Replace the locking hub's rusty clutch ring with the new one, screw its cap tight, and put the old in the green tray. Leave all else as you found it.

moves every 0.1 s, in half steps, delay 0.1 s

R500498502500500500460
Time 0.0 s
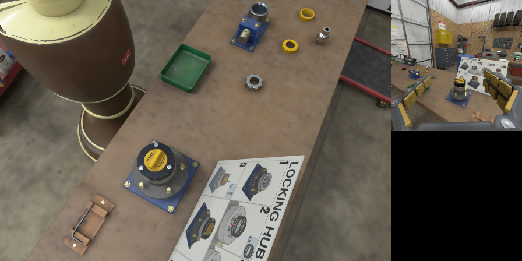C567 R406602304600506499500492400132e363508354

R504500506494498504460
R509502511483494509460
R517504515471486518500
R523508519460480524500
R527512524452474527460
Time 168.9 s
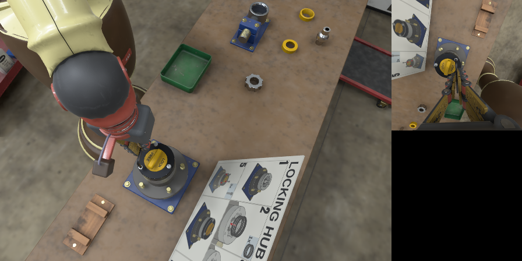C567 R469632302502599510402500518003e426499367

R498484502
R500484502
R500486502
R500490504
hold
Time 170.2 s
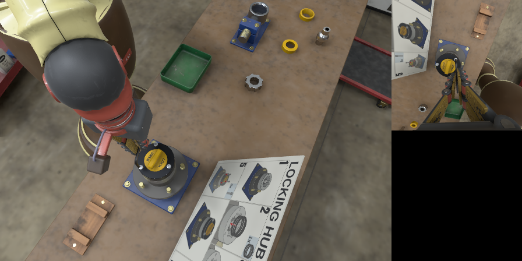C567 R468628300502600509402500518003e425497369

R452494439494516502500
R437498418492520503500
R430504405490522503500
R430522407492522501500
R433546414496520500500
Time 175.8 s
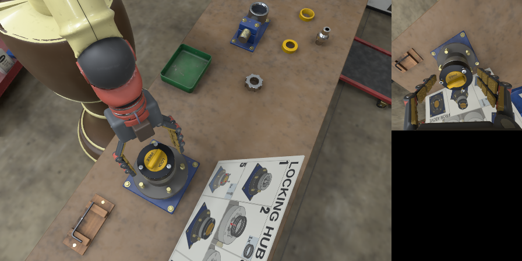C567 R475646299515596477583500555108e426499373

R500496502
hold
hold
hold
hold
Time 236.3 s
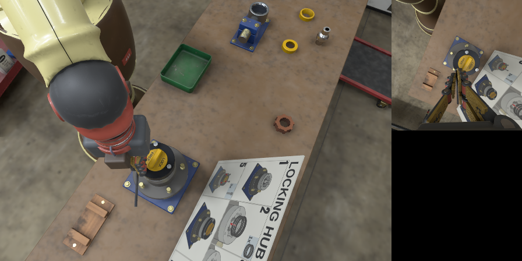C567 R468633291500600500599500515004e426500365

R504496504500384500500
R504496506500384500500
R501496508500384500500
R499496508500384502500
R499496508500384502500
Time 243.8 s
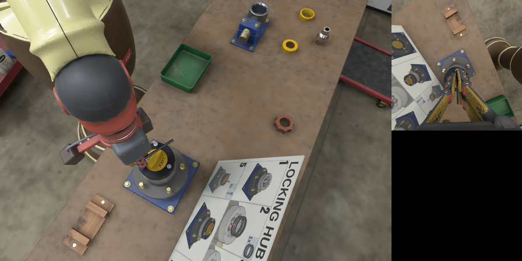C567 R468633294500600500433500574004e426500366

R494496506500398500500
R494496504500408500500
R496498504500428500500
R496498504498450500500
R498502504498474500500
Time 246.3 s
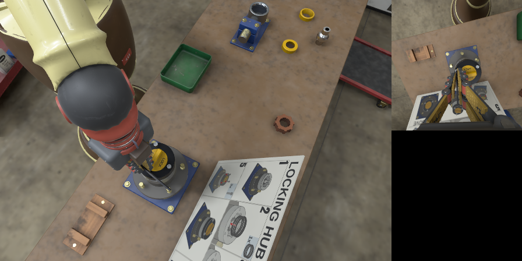C567 R469635292500600500571500571004e427501364

R492498499498622498500
R492498501498622498500
R492498503498622500500
R492498503500620500500
R494498506500620498500
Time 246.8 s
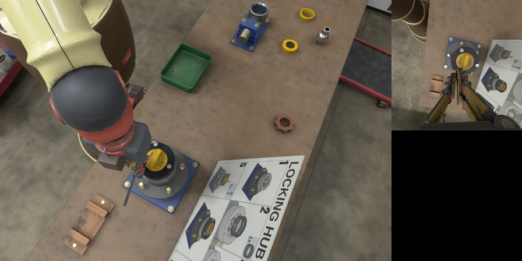C567 R467635291500600500595500468004e426501364

R494498506498620500500
R495498508498622500500
R497498508498622500500
R497498508498620500500
R499498508500616498500
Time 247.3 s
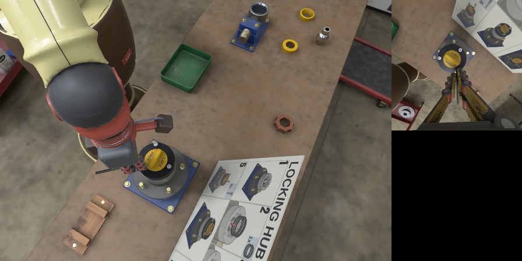C567 R466635292500600500513500401004e426501365

R500498506500600498500
R500496506500576500500
R500490504
R500484502498500500500
R498484500498462500500
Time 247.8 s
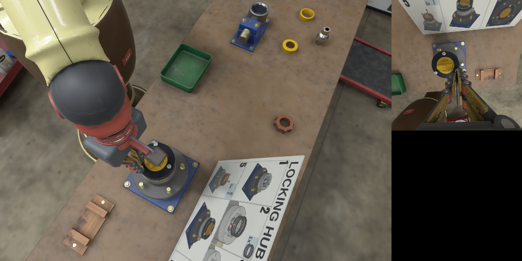C567 R466635293500600501451500413004e426500366

R498488500498430500500
R498496500500408500500
R498498496502396500500
R498498496502392502500
R500496496500390502500
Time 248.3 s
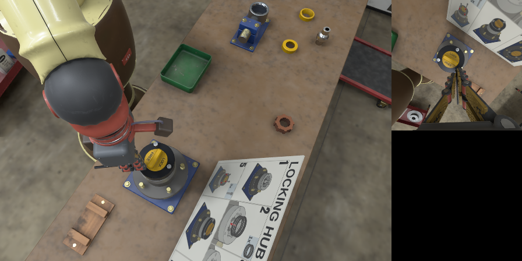C567 R466633292500600500522500402004e425500366

R502494498500390500500
R504494500500390500500
R504496500500390500500
R504498500500390502500
R504498500500390502500
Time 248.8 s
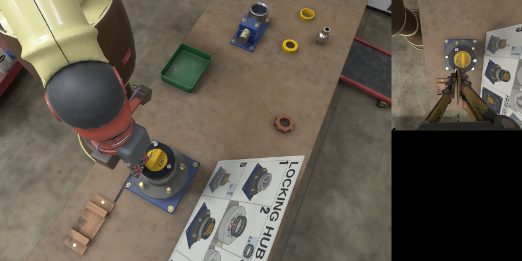C567 R467633291500600500594500467004e426500365

R504496502500388500500
R504496504500388500500
R504496506500390500500
R504496506500390502500
R502496506500390502500
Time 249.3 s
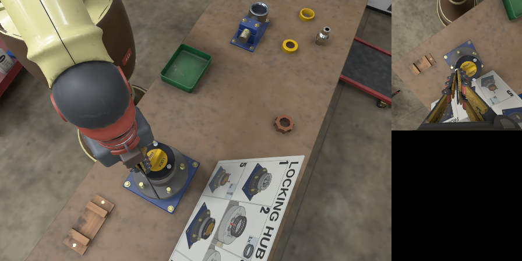C567 R468633291500600500578500563004e426500365

R501496508500390502500
R501496508500390500500
R499496508500390500500
R497496508500390500500
R497496508500390502500
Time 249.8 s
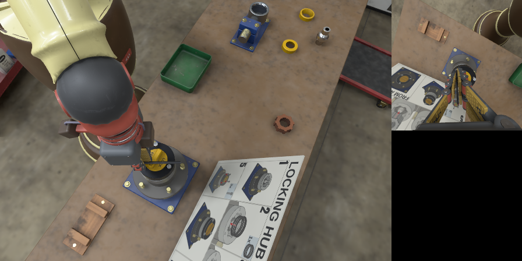C567 R469633293500600500488500599004e427500366

R495496508500390502500
R495496508500388500500
R494496506500390500500
R494496506500398500500
R494496506500408502500
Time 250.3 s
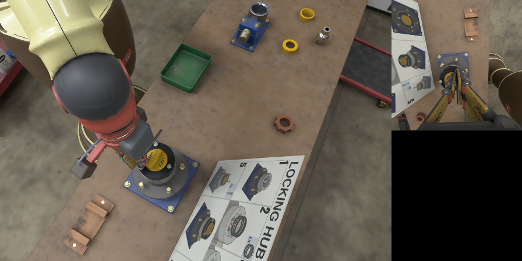C567 R468633294500600500409500542004e426500367

R496498504500428502500
R498500504500450500500
R498502502500474500500
R498502502
R498504502500498500500
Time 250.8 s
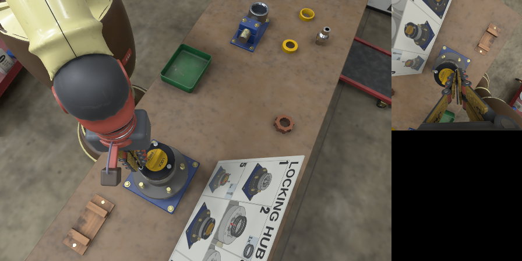C567 R467634294500600500400500495004e426500367

R498504504
R498506504
hold
hold
R500504504500516500500
R500502506500528500500
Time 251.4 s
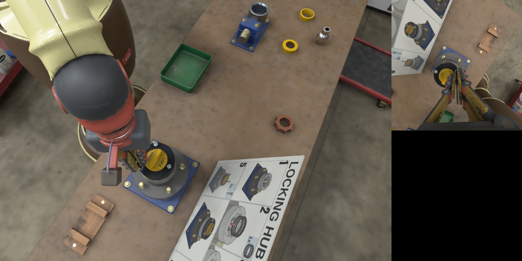C567 R467634294500600499400500494004e426500366

R500502506500508500500
R498502506502480500500
R498504506502464500500
R496504506502468500500
R498504506500494500500
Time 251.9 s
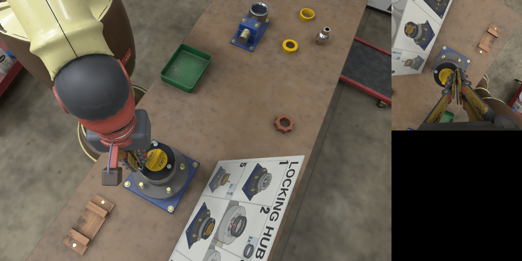C567 R467634294500600500400500491004e426500367

R500504506500518500500
R500504506502520500500
hold
hold
hold
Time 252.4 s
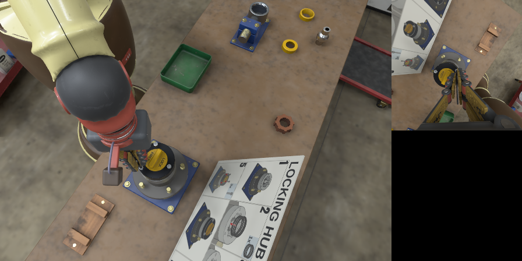C567 R467635294499600500400500495004e426500366

R500498502498524498500
R502498502498552498500
R502498500500580500500
R504498498500600500500
R504498498500612498500
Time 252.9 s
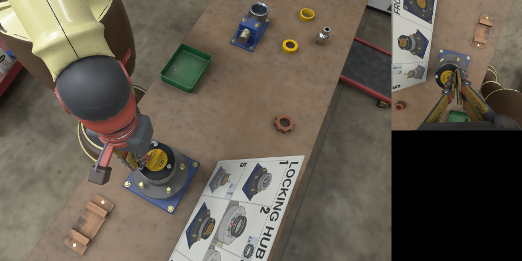C567 R468635294500600500404500529004e426500366

R502498498498616498500
R502498496498620498500
R500498496498620500500
R498498496500620500500
R496498496500620498500
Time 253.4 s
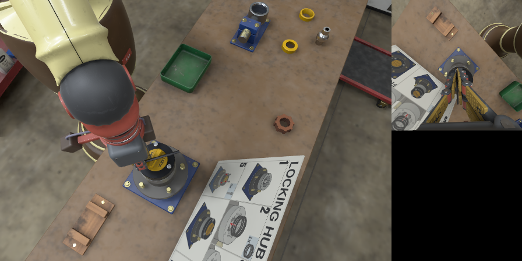C567 R469635293500600500479500598004e427501365

R496498496498622498500
R494498498498622500500
R494498498498620500500
R492498499500620500500
R492498501500620500500
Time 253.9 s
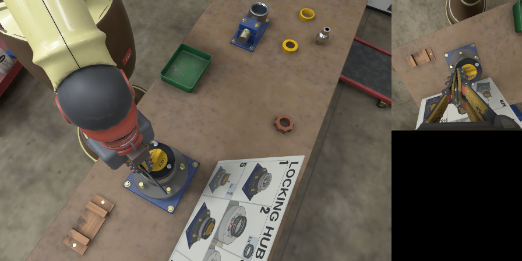C567 R468635291500600500578500562004e427501364

R492498501500622500500
R492498503498622500500
R492498505498620500500
R494498508498620500500
R494498508500620500500
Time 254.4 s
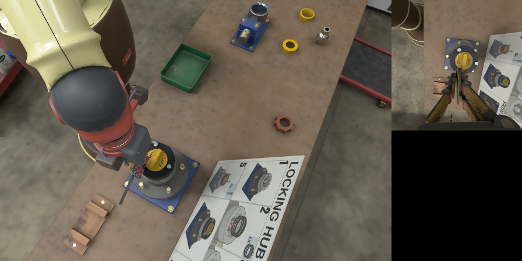C567 R467635291500600500591500458004e426501365

R495498508500620498500
R497498508500620498500
R497498510500622500500
R499498510500618500500
R501498508500600500500
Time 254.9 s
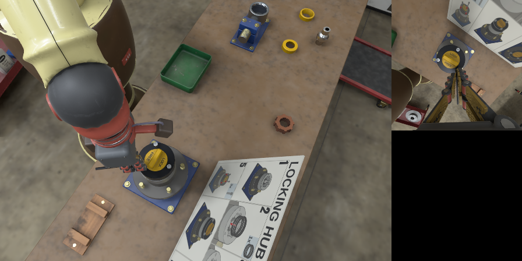C567 R466635293500600500502500400004e426501365

R502496506500574498500
R500490504
R500484502500500500500
R498484500500462500500
R498490500500432500500
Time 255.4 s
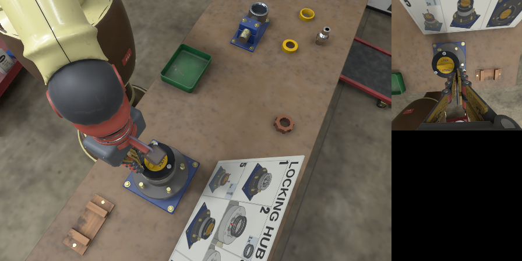C567 R466634293500600500452500412004e425500366

R496496498500408500500
R498496496500396502500
R500496498500392502500
R502496498500390500500
R502496498500390500500
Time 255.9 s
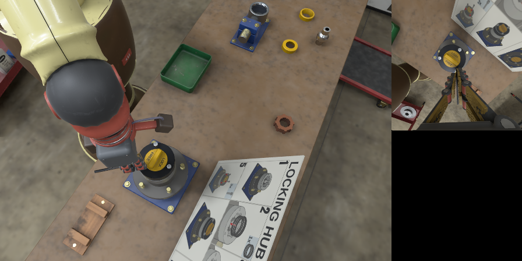C567 R466633292500600500532500405004e425500366

R502496498500390500500
R502496500500390500500
R504496500500390502500
R504496502500390502500
R504498502500388502500
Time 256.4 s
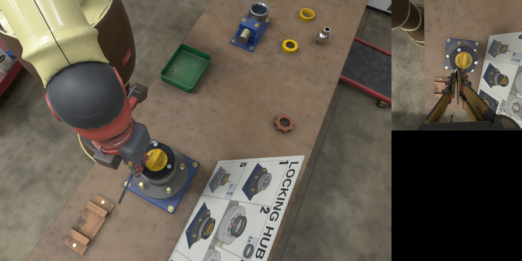C567 R467633291500600500597500477004e426500365

R504498504500388500500
R504496504500390500500
R504496506500390500500
R502496506500390502500
R501496508500390502500
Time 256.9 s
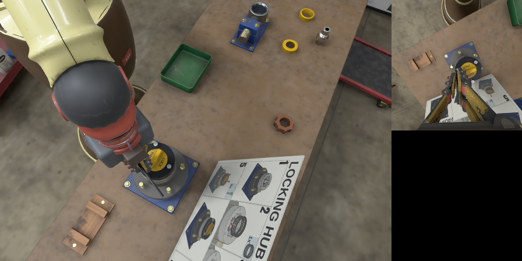C567 R469633292500600500571500571004e426500365

R501496508500390500500
R499496508500390500500
R497496508500390502500
R497496508500390502500
R497496508500388500500
